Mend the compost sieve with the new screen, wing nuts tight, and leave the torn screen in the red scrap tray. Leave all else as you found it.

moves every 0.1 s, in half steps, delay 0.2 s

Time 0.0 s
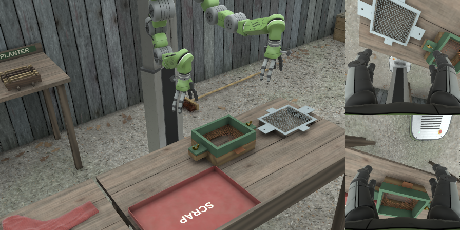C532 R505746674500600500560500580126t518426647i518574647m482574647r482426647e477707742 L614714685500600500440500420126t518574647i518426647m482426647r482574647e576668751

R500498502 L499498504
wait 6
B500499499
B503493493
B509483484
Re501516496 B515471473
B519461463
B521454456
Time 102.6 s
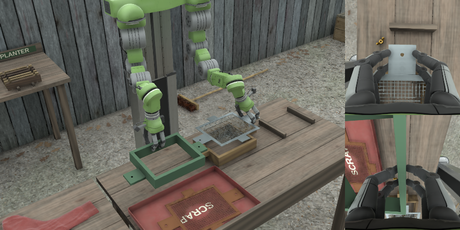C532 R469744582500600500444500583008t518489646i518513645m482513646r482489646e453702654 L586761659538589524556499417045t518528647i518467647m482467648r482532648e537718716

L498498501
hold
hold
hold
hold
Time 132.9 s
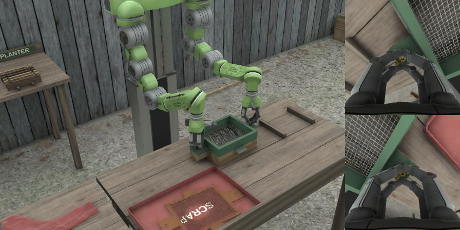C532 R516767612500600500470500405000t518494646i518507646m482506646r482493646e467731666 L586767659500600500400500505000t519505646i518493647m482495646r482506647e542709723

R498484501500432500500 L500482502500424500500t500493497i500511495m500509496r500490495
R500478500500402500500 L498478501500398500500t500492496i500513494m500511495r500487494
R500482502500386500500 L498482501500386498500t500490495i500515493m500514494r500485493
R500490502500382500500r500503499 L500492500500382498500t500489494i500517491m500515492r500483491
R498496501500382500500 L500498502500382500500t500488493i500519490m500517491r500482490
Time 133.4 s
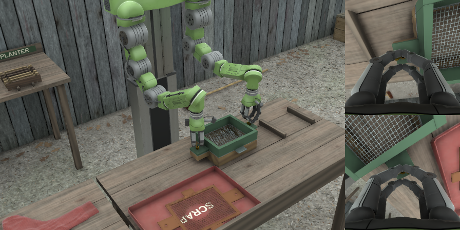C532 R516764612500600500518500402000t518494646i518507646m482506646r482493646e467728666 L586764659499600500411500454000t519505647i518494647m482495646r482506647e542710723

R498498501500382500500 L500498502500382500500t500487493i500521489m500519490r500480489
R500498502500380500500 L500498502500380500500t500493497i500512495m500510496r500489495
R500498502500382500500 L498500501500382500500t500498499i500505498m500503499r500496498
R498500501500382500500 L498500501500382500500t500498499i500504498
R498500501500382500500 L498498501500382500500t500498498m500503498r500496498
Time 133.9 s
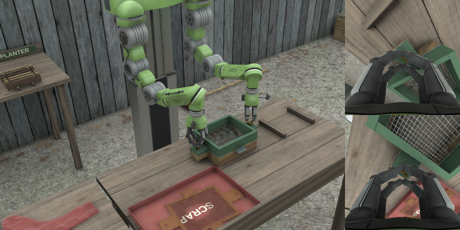C532 R516763612500600500596500473000t518494646i518507646m482506646r482493646e466724667 L586763659500600500502500400000t519504646i518494646m482495646r482506646e543715722

R500498502500382500500 L500498500500382500500m500503498
R500498502500380500500 L500500502500380500500
R500498500500380500500 L498498501500380500500i500504498
R498498501500380500500 L498498501500380500500
R498498501500382500500 L500498500502382500500
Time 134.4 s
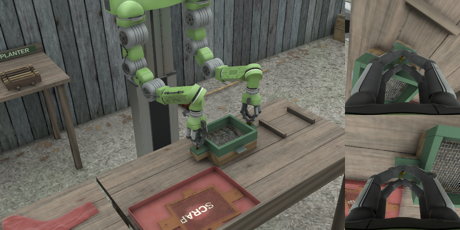C532 R516763612500600500567500575000t518494646i518507646m482506646r482493646e466720668 L586763659500600500591500458000t519506646i518494646m482494646r482507647e544720721

R498500501500382500500e500492500 L500500502502382500500r500496498e503506495
R500500502500382500500 L498500501500382500500t500498499
R500498502500382500500e500496500 L498498501500380500500e500500498
R498498501500380500500 L500498502500380500500
R498498501500380498500 L500500502500380500500
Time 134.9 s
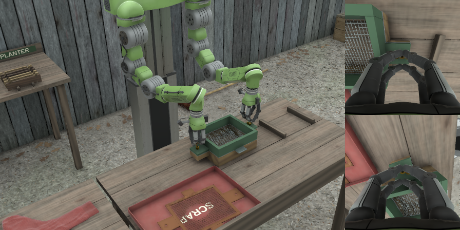C532 R516763612500600500472500596000t518494646i518507646m482506646r482493646e465716668 L586763659500600500584500555000t519506646i518493646m482494646r482506646e544724720

R498500501500380500500 L500500502500382500500
R500498500498382500500 L498498501500382500500
R500498502500382500500 L498498501500380500500i500503499m500503499
R498498501500382500500 L498498501500382500500
R500498502500380500500 L500498502500382500500
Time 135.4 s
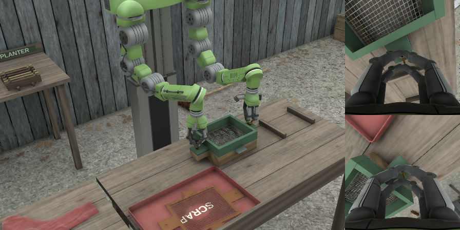C532 R516763612500600500400500505000t518494646i518507646m482506646r482493646e465713669 L586763659500600500476500597000t519506646i518494646m482494646r482507646e545726719

R498500501500380500500 L500498502500382500500m500503498
R498498501500394498500 L498498501500392500500
R498498501500418500500 L498498501500408498500
R500506502500448500500e500478500 L498506501500438498500m500503499
R500518502500478500500 L500518502500472500500
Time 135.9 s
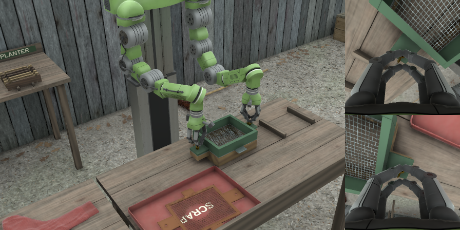C532 R516763612500600500448500414000t518494646i518507646m482506646r482493646e464708669 L586763659500600500403500524000t519506646i518493646m482494646r482506646e545728719

R500522502500508500500 L500520502500510500500r500497498
R500514502500538500500 L500514502500546500500
R498506501500568500500 L498504501498578500500
R496502501500596500500m500497498 L498502501500602500500t500495498i500507497m500506497r500493497
R498502501500616500500i500498499 L498500501500616500500t500490496i500515493m500514494r500485494
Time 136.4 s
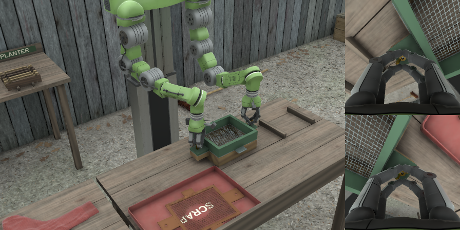C532 R516766612500600500458500409000t518494646i518507646m482506646r482493646e464707670 L586766659500600500401500511000t519506646i518493646m482494646r482507646e545730719

R498502501498620500500 L498500501500618500500t500487494i500520490m500518491r500480490
R498502501498620500500 L498500501500620500500
R498500501500620500500 L498500501500620500500m500518491
R498500501500620500500 L498500501500618500500t500487494
R498500501500620500500 L497500503500618500500m500519491
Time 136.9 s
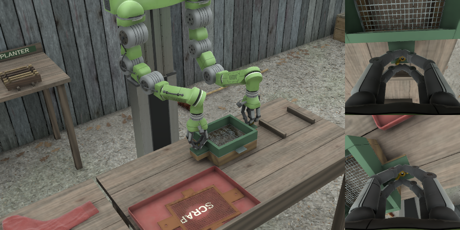C532 R516767612500600500401500488000t518494646i518507646m482506646r482493646e464712670 L586767659500600500460500592000t519504646i518494646m482494645r482505646e544728720

R498500501500618500500 L497500503500618500500i500520490
R498500501500620500500 L498500501500620500500
R498500501500620500500 L500500502500620500500
R498500501500618500500 L499500504500618500500r500481490
R498500501500620500500 L499500504500618498500
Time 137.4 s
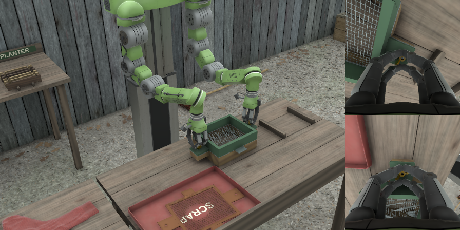C532 R516767612500600500447500585000t518494646i518507646m482506646r482493646e465717669 L586767659500600500565500576000t519504646i518494646m482495646r482505646e544724721

R498500501500620500500 L498500501500620498500
R498500501500620500500 L497500503500620500500
R498500501500620500500 L499500504500620500500
R498500501500618500500 L500500502500618500500
R498500501500618500500 L500500502500620500500
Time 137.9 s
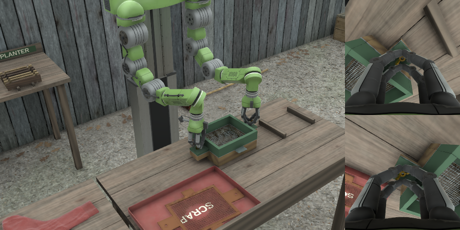C532 R516767612500600500553500585000t518494646i518507646m482506646r482494645e465722668 L586767659500600500597500474000t519504646i518494646m482495646r482505646e543720722

R500500502500618500500 L501500504500620500500
R500500502500618500500 L501500504499618498500
R498498501500620498500 L501500502499618498500
R498498501500620498500 L500500502500620500500
R500500500500618500500 L501500502500618500500
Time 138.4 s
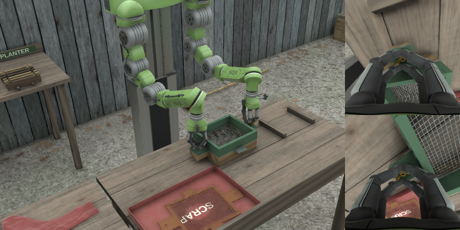C532 R516767612500600500599500490000t518494646i518507646m482507646r482494645e466726667 L585767659500600500519500402000t519504646i518494646m482495646r482505646e543716722

R500500500500620500500 L502500500498620500500
R498500501500620500500 L502500500498620500500
R498500500500618500500 L501498502500618500500
R498500500500604500500 L500500502500608500500t499494497i500511495m500509496r500489495
R498498500500582500500 L500500500500590500500t499498499i500505498m500503499r500496498
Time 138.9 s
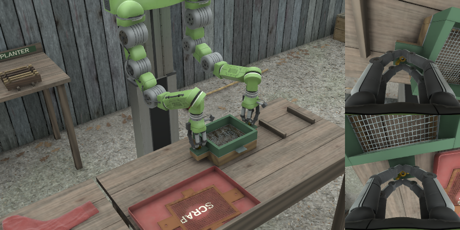C532 R516767613500600500533500406000t518494646i518507646m482507646r482494646e467730667 L585767659500600500420500440000t519504646i518494646m482495646r482506646e542712723

R498498501500554500500e503504497 L500498500500562500500t500496498i500508497m500506498r500493497e500462500
R498500501500524500500 L498498500500528500500t500490495i500516492m500513493r500485492
Lt500488494i500518491m500515492r500482491
Lt500490496i500515493m500513494r500485493
hold
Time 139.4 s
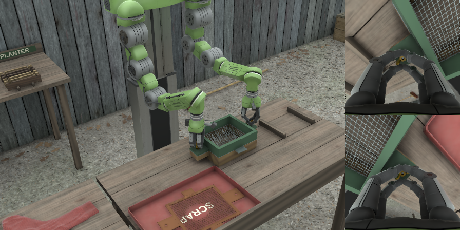C532 R516767612500600500469500405000t518494646i518507645m482507646r482494646e467731666 L586767659500600501400500505000t519505646i518493647m482495646r482507646e542705723

R498496501500486500500 L498496501498484500500t500494498i500510496m500508497r500490497
R498492501500462500500 L498490501498454500500
R498484501500430500500i500498499 L498484501500424500500t500493496i500512494m500510495r500488495
R500478502500402500500 L500478502500398500500t500491495i500515493m500513494r500486493
R500480502500386500500 L500482500500386500500t500489495i500517492m500515493r500484492
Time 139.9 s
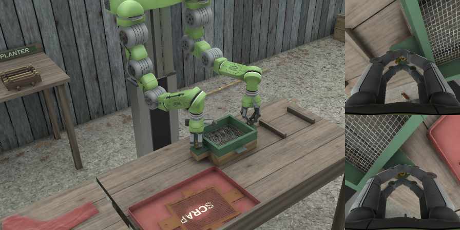C532 R516766612500600500489500401000t518494646i518507646m482507646r482494646e467731666 L586766659500600500402500482000t519505647i518493647m482494646r482506647e542706723

R500490502500382500500 L500492502500382500500t500488495i500518491m500517492r500482491
R498496500500382500500 L500496502500380500500t500487494i500520490m500518491r500481490
R498498500500382500500 L500498502500380500500t500490494i500517491m500515492r500484491
R498500501500380500500 L498498500500380500500t500497498i500506497m500505497r500495497
R500500502500380500500i500497499 L498500501502382500500t500498499i500505498m500503498r500496498
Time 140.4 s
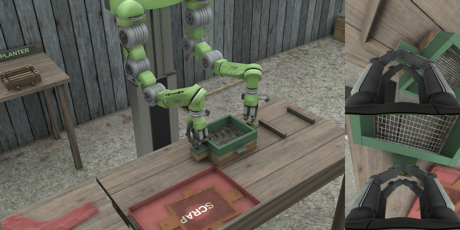C532 R516763612500600500582500442000t518494646i518508646m482507646r482494646e467726666 L586763659500600500469500405000t519504646i518494647m482495646r482505647e542709723

R500498502500382500500 L498500501500382500500t500498499i500504498r500496498
R500498502500382500500r500503499 L500498502500382500500r500496498
R498498501500380500500 L500498502500382500500
R498500501500380500500 L500498502500380500500t500498498
R500498502500382500500 L498500501500380500500
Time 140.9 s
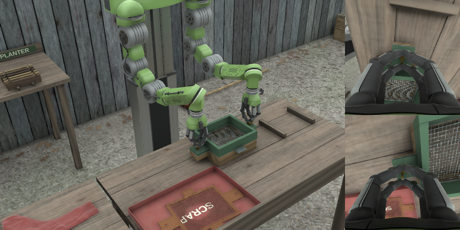C532 R516763612500600500592500539000t518494646i518508646m482507646r482493646e466722667 L586763659500600500564500423000t519506647i518493647m482494646r482506646e543715722

R500498502498382500500 L498500501500380500500m500503498
R498498501498380500500 L498498501500382500500
R498500501500382500500 L500498502500382500500
R498498501500382500500t500503499 L500500502500382500500
R500498502500380500500m500496499 L500500500500382500500
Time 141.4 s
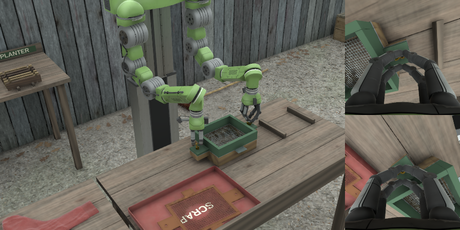C532 R516763612500600500494500600000t518494646i518508646m482507646r482493646e465718668 L586763659500600500594500535000t519506646i518493646m482493646r482506646e543720721

R500498502500380500500 L498498500500380500500
R498500501500380500500 L498498501500380500500i500504498
R498498501500382500500e500492500 L500498502500382502500e503502497
R498498501500382500500 L500498502500382502500
R500498500499382498500 L500498502500380500500
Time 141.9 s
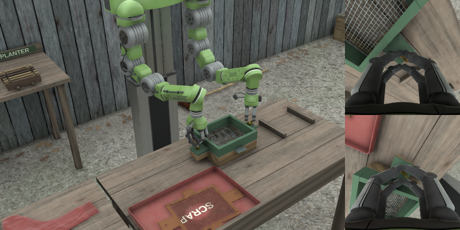C532 R516763612500600500412500547000t518495646i518508646m482506646r482493646e465713669 L586763659500600500520500598000t519506646i518493646m482493646r482506646e544724720

R500500502500382500500 L498500501500380498500
R498498501500380500500 L498498501500382500500
R498500501500380500500 L500498502500382500500
R500498502500394500500 L500498502500392500500t500498499i500503499
R500498502500418500500 L498498501500410500500
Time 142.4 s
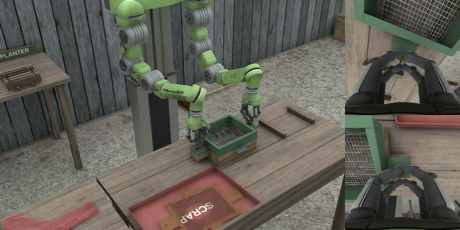C532 R516763612500600500426500433000t518495646i518508646m482506646r482493646e464710669 L586763659500600500414500552000t519506646i518493646m482493646r482506646e545727719

R498506501500448500500 L500506502500440500500
R498520501500476500500e498476501 L498520501500472500500r500497498
R500522502500508500500 L498520501500510500500
R500512502500540498500 L498512501500546500500
R498504501499570498500 L500504502498578500500
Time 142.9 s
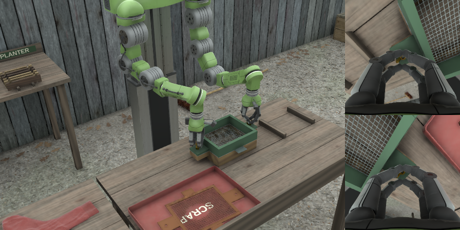C532 R516766612499600500470500405000t518495646i518508646m482506646r482493646e464705670 L586766659499600500400499497000t519506646i518493646m482493646r482506646e545730719

R498502501500598500500 L498502501498602500500t500495498i500507497m500506498r500493497
R498502501500614500500 L498502501500614500500t500490495i500515493m500513494r500485493
R498502501500618500500 L500502502500618500500t500487494i500520490m500519491r500480490
R498502501500620500500 L500500502500620500500t500487494
R498502501500620500500 L498500501500620500500
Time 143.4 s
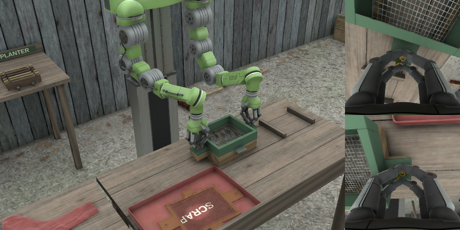C532 R516767612500600500410500455000t518495646i518507646m482506646r482493646e464708670 L586767659500600500431500573000t519505645i518494646m482494645r482505645e545729720

R498502501500620500500 L498500501500620500500t499487494
R498500501500620500500 L497500503500620500500i500520490
R498500501500620500500t500502499 L497500503500618500500
R498500501500620500500 L500500502500618500500t500487494m500519491r500480491
R498500501500620500500 L500500502500620500500
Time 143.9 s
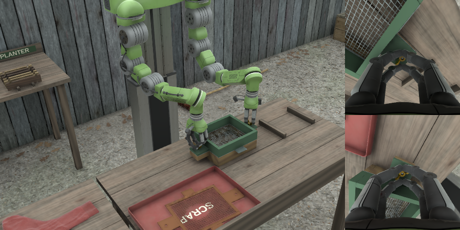C532 R516767612500600500421500562000t518495646i518508646m482506646r482493646e464713669 L586767659500600500536500593000t518504645i518494646m482495645r482505645e544726720

R498500501500620500500 L500500502500620500500i500521489
R498500500500618500500 L498500501500618500500
R498500500500618500500 L497500503500618500500
R498500501500620500500 L499500504498620500500
R498500501500620500500 L500500502498620500500r500480489
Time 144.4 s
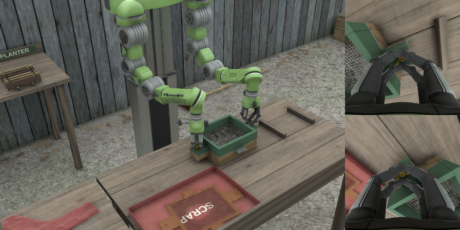C532 R516767612500600500510500599000t518495646i518508646m482506646r482494646e465718669 L586767659499600500598500519000t519504646i518493647m482494646r482505646e544722721

R500500502500620500500 L499500504500620498500
R500500502500618498500r500502499 L499500504500618498500
R500498502500618498500 L501500502500618500500
R498498501500620500500 L501500502500618500500
R500500502500620500500r500502499 L501500502498620500500
